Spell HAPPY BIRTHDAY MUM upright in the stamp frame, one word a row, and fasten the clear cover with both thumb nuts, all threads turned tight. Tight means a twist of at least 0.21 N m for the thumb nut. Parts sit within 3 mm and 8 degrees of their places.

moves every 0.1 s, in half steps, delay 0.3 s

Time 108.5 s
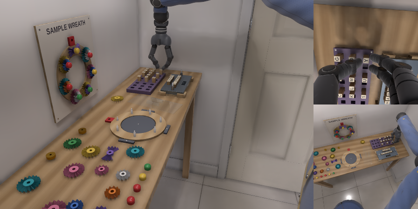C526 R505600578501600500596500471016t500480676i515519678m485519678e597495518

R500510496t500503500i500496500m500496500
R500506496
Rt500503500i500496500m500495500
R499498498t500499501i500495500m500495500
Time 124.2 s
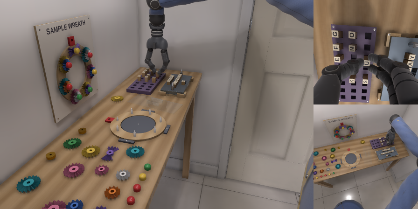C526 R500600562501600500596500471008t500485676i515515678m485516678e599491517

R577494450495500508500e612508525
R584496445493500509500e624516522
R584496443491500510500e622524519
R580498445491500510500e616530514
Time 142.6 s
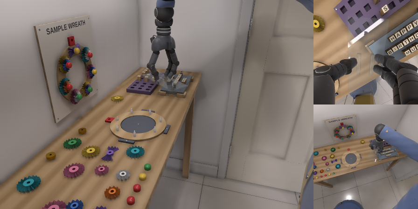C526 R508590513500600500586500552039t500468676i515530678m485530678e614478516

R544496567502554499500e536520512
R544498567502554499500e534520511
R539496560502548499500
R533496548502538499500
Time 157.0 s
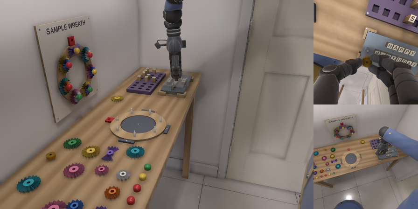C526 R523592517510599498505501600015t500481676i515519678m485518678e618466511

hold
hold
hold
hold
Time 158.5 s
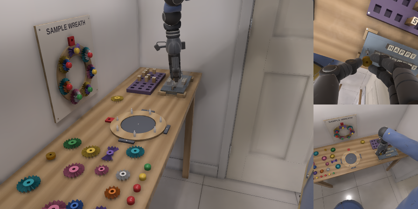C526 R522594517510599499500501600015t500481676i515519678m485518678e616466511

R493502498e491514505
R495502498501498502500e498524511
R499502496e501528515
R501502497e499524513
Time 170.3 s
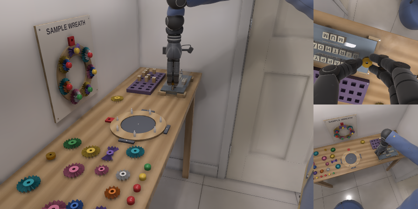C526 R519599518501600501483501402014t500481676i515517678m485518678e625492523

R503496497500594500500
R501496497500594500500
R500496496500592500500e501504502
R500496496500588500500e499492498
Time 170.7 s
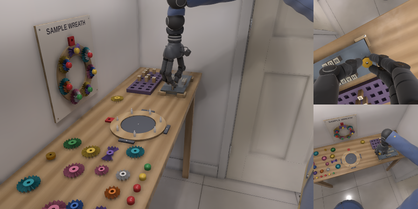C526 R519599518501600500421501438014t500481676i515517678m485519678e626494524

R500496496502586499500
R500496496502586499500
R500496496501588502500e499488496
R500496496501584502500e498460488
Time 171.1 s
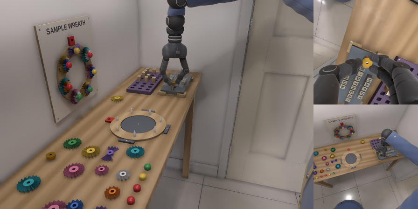C526 R519599517501600500400501503014t500481676i515518678m485519678e626495524

R499496496500580500500e494468489
R499496498500566500500
R501496497500544500500t500510496i500493498
R501496497500524500500
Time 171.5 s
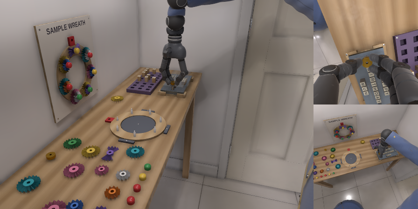C526 R519599517501600501423500564014t500481676i515518678m485519678e626492523

hold
hold
R501496497500496500500t500507497i500494498m500495499
R502496499500490500500t500502499i500498499m500498499
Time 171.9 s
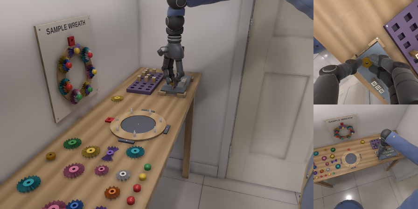C526 R519599517501600500452500588014t500481676i515518678m485518678e625491523

R502496499502474499500t500499500i500501500m500501500
R504496499502454499500t500498500i500502500m500502500e499492498
R504496499500432500500t500497500i500503500m500504500
R502496499500416500500t500496500i500504500m500505500e499490496
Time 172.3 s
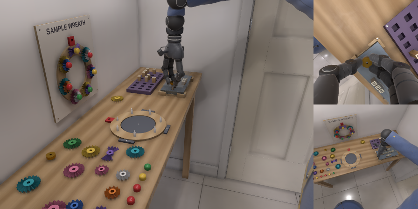C526 R519599517501600500449500586015t500480676i515518678m485518678e626491523

R500498500500410500500t500496500i500504499m500506500
R499496498500408500500i500504499m500503500e496488495
R499496498500408500500i500502499m500501500
R500496500500408500500e496486495
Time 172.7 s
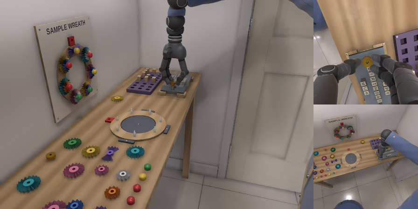C526 R520599517501600501415500552023t500477677i515523679m485522678e626489522

R500496500500408500500i500499500
R499496498500408500500e493488494
R499498498500406500500
R500496500500404500500e493486494
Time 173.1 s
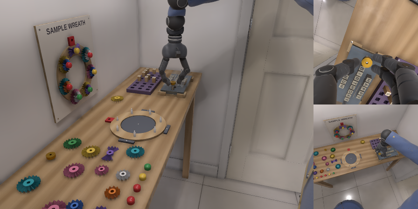C526 R520599518501600501401501483028t500474677i515525678m485525678e625485521

R498496501500404500500
R497496499500404500500e491484493
R499496496500404500500
R499496496500406500500e490482491
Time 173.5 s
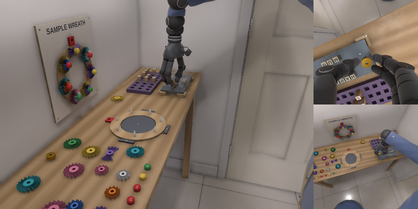C526 R519599518501600500437501422028t500474677i515525678m485525678e624482519

R499498496500406500500
R497496497501406502500e490482491
R497496497501406502500
R499496496500404500500
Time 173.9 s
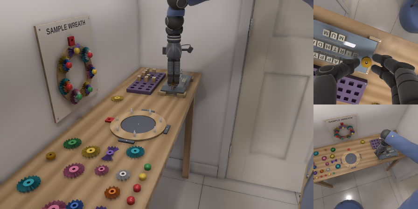C526 R519599518501600500507500400028t500474677i515525678m485525678e623477517

R500498496500404500500e489480487
R498496494501404502500
R500496494501404502500
R500496496500406500500e487480488
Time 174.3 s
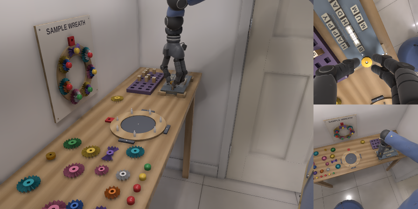C526 R518599518501600500572499430028t500474677i515525678m485525678e621473515

R500496496500406500500
R500496494500408500500
R502498495500410500500
R502496495500408500500e495498498
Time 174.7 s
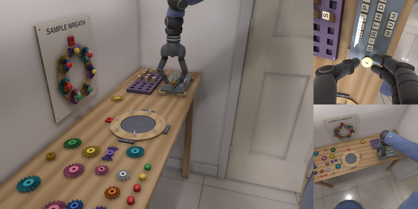C526 R518599518501600500600499497028t500474677i515525678m485525678e619467511

R502496495500408500500e501506504
R503498497500410500500e501506504
R503498497500410500500e502508506
R501496497500414500500e510530520
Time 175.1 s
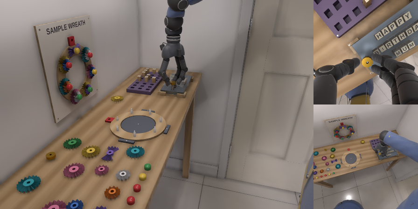C526 R518599517501600500577499564028t500474677i515525678m485525678e617463509

R501496497500420500500t500502500i500498500m500498500e520558535
R502498499500442500500t500505500i500496500m500495500e521560535
R504498499500468500500i500496500e511546524
Rt500505500i500496500m500495500
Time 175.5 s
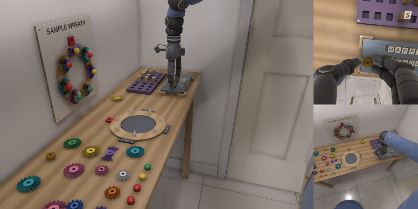C526 R519599517501600501519499598028t500474677i515525678m485525678e619466511

R500496496500506500500t500499500i500496500m500495500
R499496496500530500500t500501500i500499500m500499500
R499498498500554500500t500505498i500497498m500496498
R499498498500574500500t500508497i500495498m500494497
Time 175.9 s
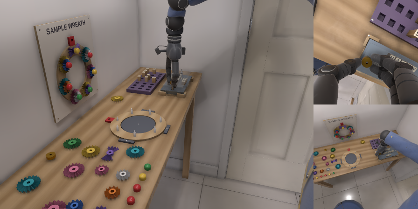C526 R519599517501600500490500599020t500478677i515521678m485521678e622474516

R499498498502586499500t500509497i500494498m500493498
R497496499502592499500t500508497
R497496499500594500500t500508497i500494498e499522509
R500496500500594500500t500508497m500494498
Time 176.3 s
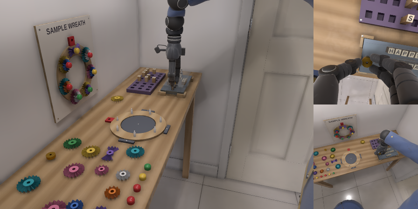C526 R519599517501600500527500596016t500480676i515519677m485519677e623477517

R500496500500594500500
R500496500500592500500e500512504
R502496499502588499500e498500501
R502496499502588499500
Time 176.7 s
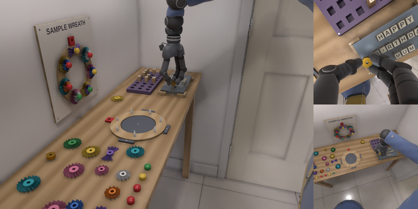C526 R518599517501600500584499555015t500481676i515519677m485519678e623482519

R502496499500588500500e503518508
R503496501500590500500
R502496499502594499500
R502496499502594499500e500518506
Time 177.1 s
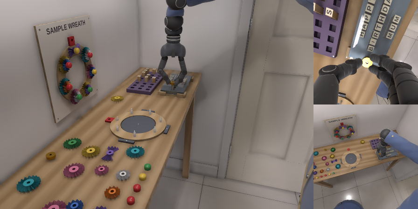C526 R518599518501600501599499488015t500481676i515519677m485518678e623484520

R502496499500594500500
R504496499500592500500e505518507
R504496499500592500500
R504496499500592500500e502516506
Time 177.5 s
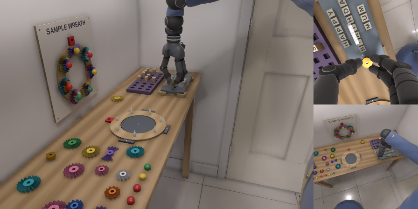C526 R518599518501600501567500426015t500481676i515519677m485519678e624487522

R503496497500594500500
R503496497502594499500
R503496497502594499500e500516504
R503496497500594500500
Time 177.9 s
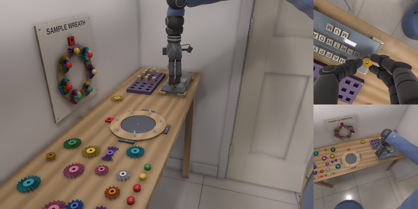C526 R519599519501600500502500400015t500481676i515519677m485519678e625491523

R503496497500594500500e502516506
R502496495500594500500
R500496496500592500500e501514504
R500496496500592500500e501506502
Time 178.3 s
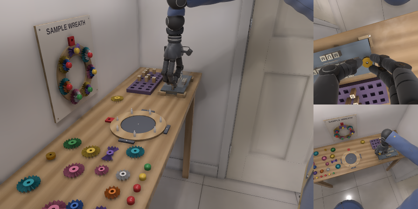C526 R519599518501600501435501424015t500481676i515519677m485519678e626494524

R500496496500588500500e500498500
R500496496500586500500
R499496496500586500500e499510503
R499496496501586502500e496486495
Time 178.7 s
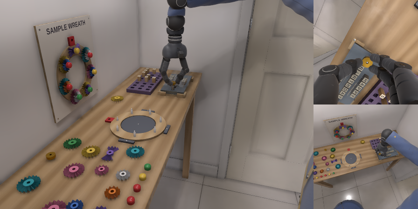C526 R520599518501600500401501486015t500481676i515519677m485519678e626496525

R499496496503584501500e493462488
R499496496502580499500e492472490
R499496496500564500500
R501496497500542500500
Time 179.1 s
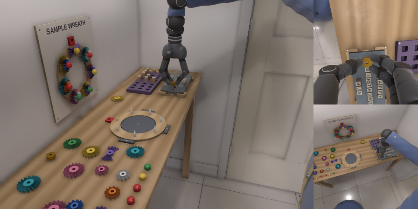C526 R519600517501600500413501550015t500481676i515519677m485518678e626494524

R501496497500522500500
hold
hold
R502494499501496502500t500506498i500496499m500496499
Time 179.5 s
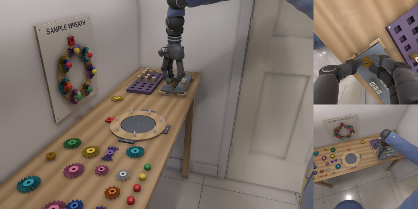C526 R519599517501600501447500585015t500481676i515519677m485518678e625491523

R502494499501490502500t500502500i500499500m500499500e502496499
R502494499500474500500t500499500i500501500m500501500
R502496499500454500500t500498500i500502500m500502500
R502496499500432500500t500497500i500503500m500504500e497494497
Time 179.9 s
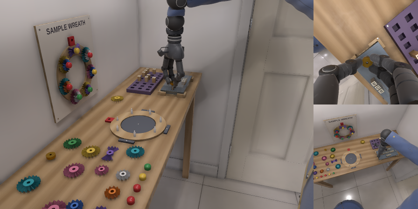C526 R519599517501600500449500586015t500481676i515519677m485518678e626492523

R502496499500416500500
R499496498500410500500t500498499i500502499e496488495
R502496499502410499500i500501499
R500496500502408499500m500501500e496488495
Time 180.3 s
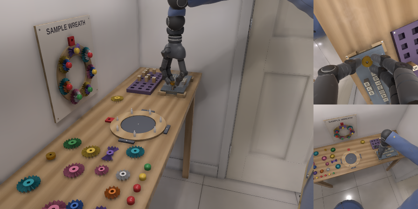C526 R520599517501600500423500564020t500478676i515522678m485520678e626490523

R500496500500408500500t500498501i500500501m500501500
R499496498500408500500e496488495
R499498498500408500500i500501501m500501500
R497496499500406500500t500499500e493486494
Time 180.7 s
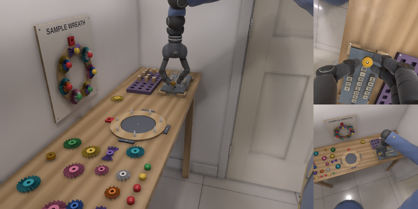C526 R520599518501600501400501499024t500476676i515524677m485523678e625486521

R500496500500404500500
R499496498500404500500e491484493
R497498499500406500500
R497496499500404500500e490482491
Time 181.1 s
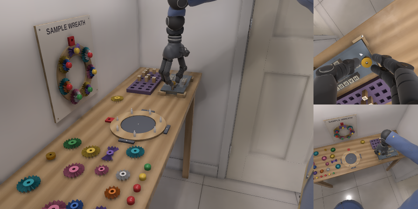C526 R519599518501600500426501433027t500475677i515524678m485524678e625483520

R499496496500404500500
R499496496500404500500
R497496497501404502500e490482491
R497496497501406502500
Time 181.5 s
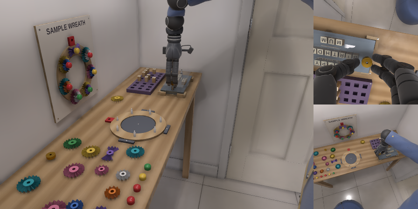C526 R519599519501600500491500400028t500474676i515524678m485524678e623478518

R498496494500406500500
R500498496500406500500e490480489
R499496496501406502500
R500496494503404501500
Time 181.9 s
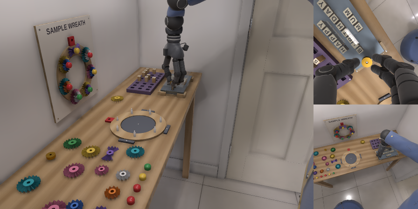C526 R518599518501600500561500420028t500474676i515524678m485524678e621473515

R500496496500404500500e486478486
R500496496500406500500
R500496494500408500500
R502496495500408500500
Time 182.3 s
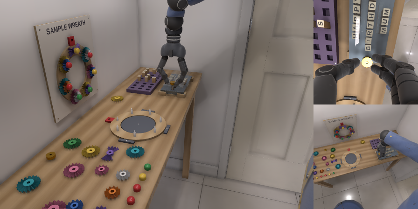C526 R518599518501600501598500482028t500474676i515524678m485524678e620468513

R502496495500408500500e497500499
R502498495500408500500e500508504
R503498497500408500500e500508504
R503498497500410500500e502508506
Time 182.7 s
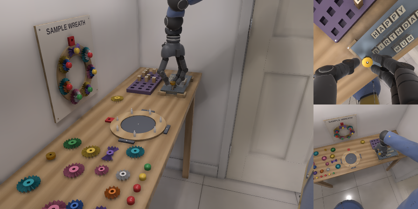C526 R518599518501600501586499551028t500474676i515524678m485524678e617463509

R503496497500414500500e511530519
R501496497500422500500t500502500i500497500m500497500e520558535
R502498499500442500500t500505500i500495500m500495500e520560535
R504498499500466500500i500495500m500495500e511546524
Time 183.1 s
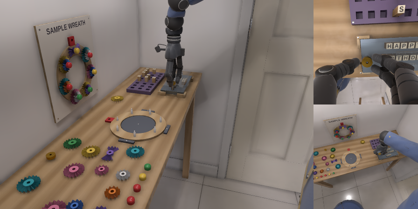C526 R519599517501600501532499595028t500474676i515524678m485524678e618464510

R500496496500490500500t500505500i500495500m500495500
R500496496500508500500t500501500i500499500m500499500
R499496496500530500500t500503499i500496499m500497499
R499498496500552500500t500507497i500493497m500493497
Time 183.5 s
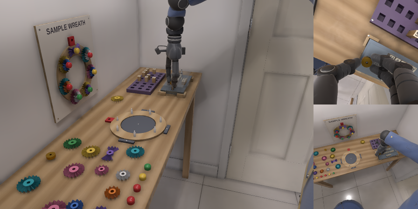C526 R519599517500600500487500599020t500478676i515521678m485521678e622474516

R499498498502572499500t500509497i500492497m500491497
R499496498502588499500t500507497
R499496498500592500500t500508498i500493498m500492498
R500496500500594500500e502522510
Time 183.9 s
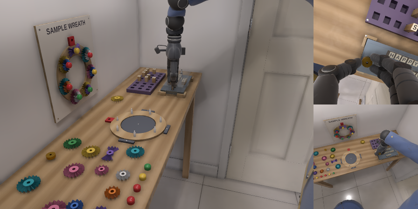C526 R519599517500600500508500600017t500480676i515519678m485520678e623476517

R500496500500594500500
R500496500500592500500t500508497
R500498500500592500500e497510503
R500498500502590499500e496500500
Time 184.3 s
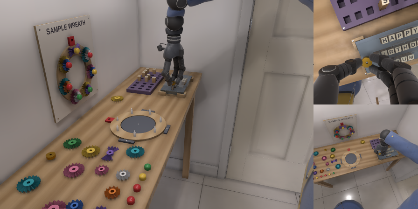C526 R518599517501600500571499571015t500480676i515518678m485518678e623481519

R500496500502586499500
R500496500500588500500e503518508
R502496499500592500500
R502496499500594500500
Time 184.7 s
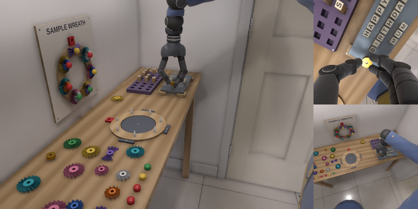C526 R518599518501600500600499508015t500480676i515518678m485518678e623483520

R503498501500594500500e500518506
R502496499502592499500
R504496499502594499500
R504498499500594500500e503520508
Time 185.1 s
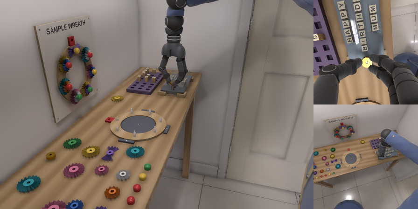C526 R518599518500600500581500442015t500480676i515518678m485518678e625487521

R504496499500594500500
R504496499500592500500
R504496499500594500500e500516504
R504496499500594500500
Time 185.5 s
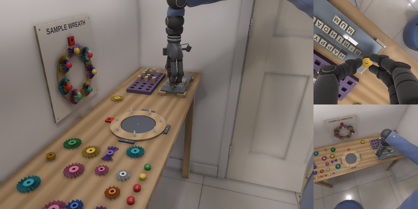C526 R519599518500600501522501402015t500481676i515518678m485518678e625490523

R503496497500592500500
R503496497500594500500e500514504
R503496497500594500500
R503496497500592500500e501514504
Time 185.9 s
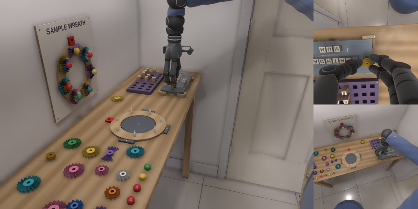C526 R519599518500600501452501412015t500481676i515518678m485518678e626493524

R501496497500592500500e498506501
R500496496500588500500e497498499
R500496496500586500500
R500496496500586500500e499508503
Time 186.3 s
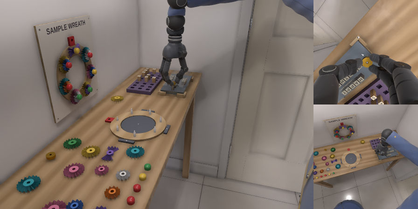C526 R520599518501600501406501466015t500481676i515518678m485518678e627496525

R500496496500586500500e496484495
R500496496500584500500e493462488
R499496496502580499500e495472491
R499496498500564500500
